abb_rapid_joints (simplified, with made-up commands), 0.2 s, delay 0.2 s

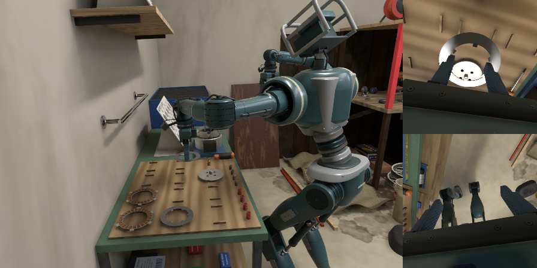R joints 115 43 -91 111 -67 98 -110, 388 -154 287, 0 0 -100, 0 -100 0, 110. L joints 66 98 -71 115 91 -85 72, 317 471 123, -1 1 -100, 82 -57 -1, 56. Torso joints 327. Base. Camera -531 1033 536, 76 -58 -30, -62 -79 -5
T_ROB_R: MoveAbsJ [114.8,42.9,-90.6,111.2,-67.0,98.3,-110.0], v10, fine, tool0;
T_ROB_R: g_MoveTo 110.0;
T_ROB_L: MoveAbsJ [66.2,98.4,-70.8,115.1,91.0,-85.4,72.2], v10, fine, tool0;
T_ROB_L: g_MoveTo 56.3;
Set_torso [327.1];
Set_base [0.0,0.0,0.0];

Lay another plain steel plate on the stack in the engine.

T_ROB_R: MoveAbsJ [114.8,43.0,-90.6,111.2,-67.1,98.3,-110.0], v10, fine, tool0;
T_ROB_L: MoveAbsJ [73.9,76.5,-67.7,112.1,89.1,-98.1,89.8], v500, fine, tool0;
T_ROB_L: g_MoveTo 59.3;
Set_base [-0.1,-0.1,0.0];
